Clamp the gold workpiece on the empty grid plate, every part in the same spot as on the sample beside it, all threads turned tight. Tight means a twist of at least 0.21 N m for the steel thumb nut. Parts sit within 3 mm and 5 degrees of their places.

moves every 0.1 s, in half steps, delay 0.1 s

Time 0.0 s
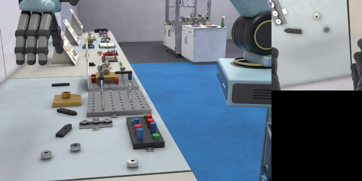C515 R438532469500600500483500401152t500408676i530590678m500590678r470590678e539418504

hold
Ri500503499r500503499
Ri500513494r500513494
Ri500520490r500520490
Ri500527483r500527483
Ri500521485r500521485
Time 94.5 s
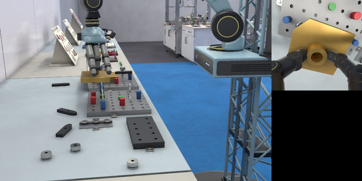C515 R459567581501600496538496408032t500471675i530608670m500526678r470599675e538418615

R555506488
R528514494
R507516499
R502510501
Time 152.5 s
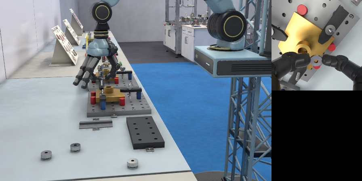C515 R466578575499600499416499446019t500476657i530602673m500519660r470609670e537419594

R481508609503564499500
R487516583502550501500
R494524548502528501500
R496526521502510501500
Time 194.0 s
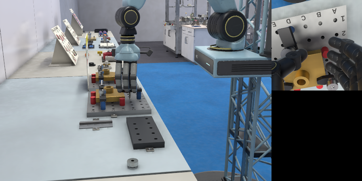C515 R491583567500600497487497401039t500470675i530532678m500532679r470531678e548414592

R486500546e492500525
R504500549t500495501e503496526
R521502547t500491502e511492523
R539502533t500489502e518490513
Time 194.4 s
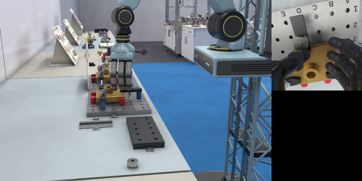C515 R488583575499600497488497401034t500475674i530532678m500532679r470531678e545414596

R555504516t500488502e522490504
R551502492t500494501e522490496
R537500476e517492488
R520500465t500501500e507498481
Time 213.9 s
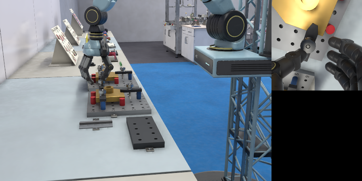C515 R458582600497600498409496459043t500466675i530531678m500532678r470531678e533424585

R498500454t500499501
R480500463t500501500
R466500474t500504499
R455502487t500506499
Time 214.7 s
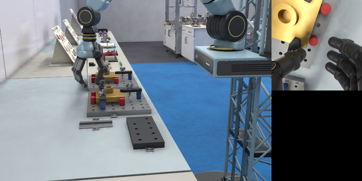C515 R449582590497600499409497460041t500468676i530531678m500532678r470531678e529428579

R522502545
R538502530t500496501
R547502513t500493502
R551502492t500490503
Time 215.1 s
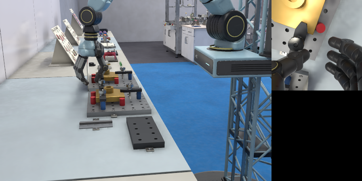C515 R452582599497600498409496459034t500474674i530531678m500532678r470531678e530426585

R544502471t500489503
R530500453t500491502
R507502450t500497500e511500470
R488500458t500500499e499508470
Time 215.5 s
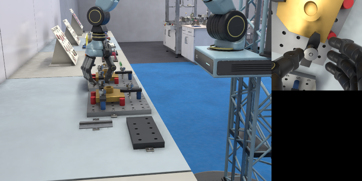C515 R460582596497600498409496459047t500462677i530531678m500532678r470531678e534423584

R473500469t500503499e488514479
R461500480t500504499
R455500500t500506499
R453500521t500507499
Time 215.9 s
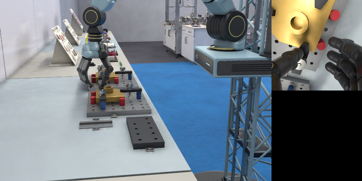C515 R455583588497600498409497459049t500460677i530531678m500532678r470531678e532426578

R468500542t500507499
R490502555
R516502548
R533502537t500498501
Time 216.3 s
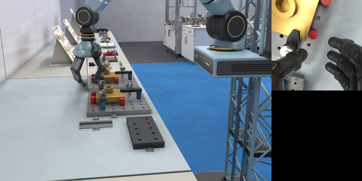C515 R448582595497600498409497459038t500470675i530531678m500532678r470531678e528428582

R544502520t500495501
R550502503t500491502
R547502481t500489503
R541502458t500488503
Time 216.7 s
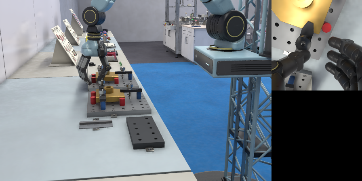C515 R455582601496600499409496459034t500474674i530531678m500532678r470531678e531425585

R518502446t500494501
R495502453
R477500466t500501500e493512474
R465500476t500503499e486516479
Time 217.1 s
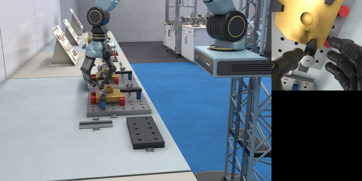C515 R459583591497600499409496459048t500461677i530531678m500532678r470531678e534424581

R457500492t500505499e478518491
R452500512t500507499
R462500535t500507499
R480500553t500504499
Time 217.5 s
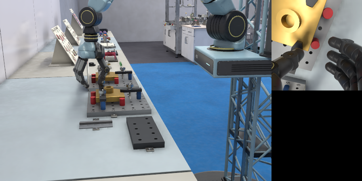C515 R451583588497600499409497460045t500464676i530531678m500532678r470531678e530427578

R505500552t500501500
R528502543
R540502527t500497501
R548502511t500493502
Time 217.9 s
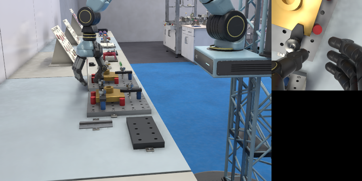C515 R450583598497600498409496459035t500473674i530531678m500532678r470531678e529427584

R550502489t500489502
R547502468t500487503
R529504447t500490502
R505504449
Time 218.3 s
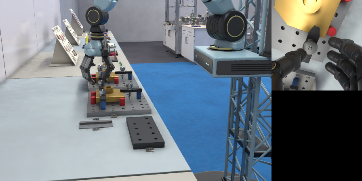C515 R459582598497600498409496459044t500464676i530531678m500532678r470531678e533423585

R484502461
R471500474t500502500
R460500487t500504499e481518484
R452500503t500506499
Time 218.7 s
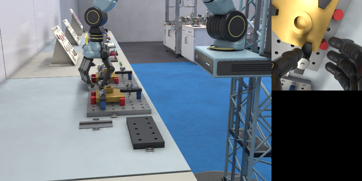C515 R457583589497600499409497459049t500459677i530531678m500532678r470531678e533425580

R459500524t500507499
R470498547t500507499
R495500555t500503500
R519502547
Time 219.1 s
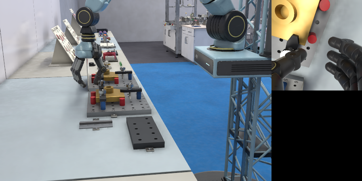C515 R448583592497600499409497460040t500468675i530531678m500532678r470531678e528428580

R538502532t500497501
R547500517t500495501
R550502498t500490502
R551502479t500484504
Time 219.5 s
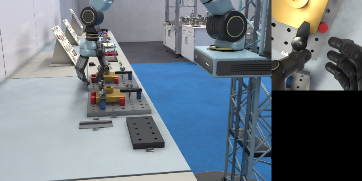C515 R453583600496600498409496459030t500479673i530531678m500532678r470531678e530425585

R555506470497500501500t500478505
R563508464496500504500t500473506
R559512463495502502500t500467507
R500498496501500498500t500468508i500497500m500496500r500497500 B500500500
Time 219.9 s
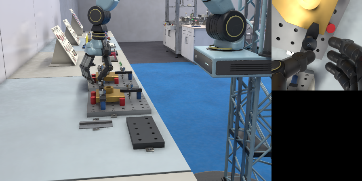C515 R458582601491600499409491458024t500484670i530531678m500532678r470531678e535422587

Rt500475506
R482498518t500504501
R504500506t500513499
R503498499t500515498
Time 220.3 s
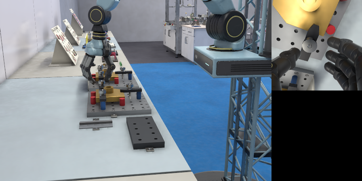C515 R457582601492600499410492458051t500454678i530529678m500528678r470528678e535422586

hold
R502500501t500502499i500502500m500503500r500503500
R510500494498500499500t500499499i500503500
R514500489m500503500
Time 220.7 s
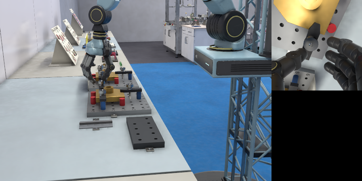C515 R458581601492600499409492458037t500468676i530529678m500528678r470529678e535422587

R517500493496500500500
R520502492496500500500r500501500
R519510485
R514516476
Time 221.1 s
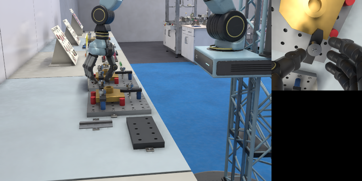C515 R461582599492600497409491459041t500467676i530531678m500531678r470531678e536421588

R507512481
hold
R502500501
hold
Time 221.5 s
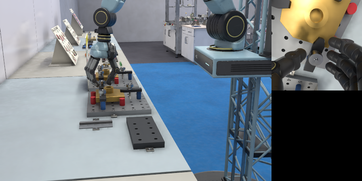C515 R463584596492600496409491459041t500467676i530531678m500531678r470532678e536421587

Rt500501500i500499500m500498500r500499500
Rt500505500i500495500m500495500r500496500
Rm500494500
Rt500505500i500495500m500494500r500496500
Rt500505500i500495500m500494500r500496500
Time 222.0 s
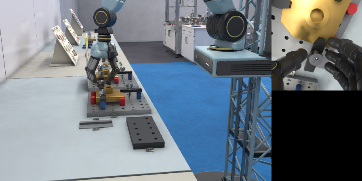C515 R463584596492600496409491459034t500470676i530528678m500527678r470529678e536421587

Rt500505500i500495500m500494500r500496500
Rt500505500i500495500m500494500r500496500
Rt500505500i500495500m500494500r500496500
Rt500499500i500495500m500499499r500496500
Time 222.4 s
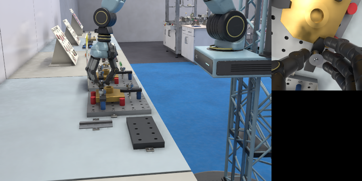C515 R463584596492600496409491459023t500475676i530522678m500521678r470524678e536421587

Rt500499500i500495500m500500499r500496500
Ri500495500r500496500
Ri500495500r500496500
Ri500495500r500496500
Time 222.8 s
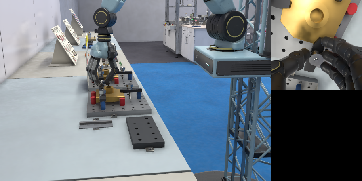C515 R463584596492600496409491459023t500475676i530516678m500521678r470520678e536421587

Ri500495500r500496500
Ri500495500r500496500
Ri500495500r500496500
Rr500496500
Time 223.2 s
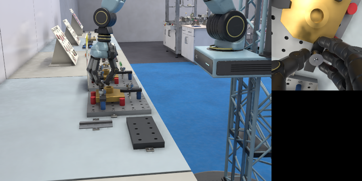C515 R463584596492600496409491459023t500475676i530510678m500521678r470515678e536421587

Rr500496500
Rr500495500
Rr500495500
Rt500504499i500498499m500498499r500499499
